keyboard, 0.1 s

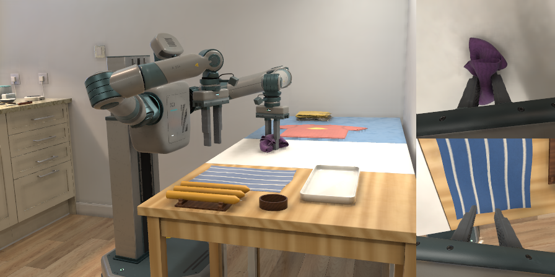R 5 272 1449, 0 100 0, -64 0 -77, 40. L 250 370 1810, 0 100 0, -77 0 64, 22. Base. Camera 1183, -1 18 98, 100 3 0

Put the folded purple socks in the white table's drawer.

L> w1 x10
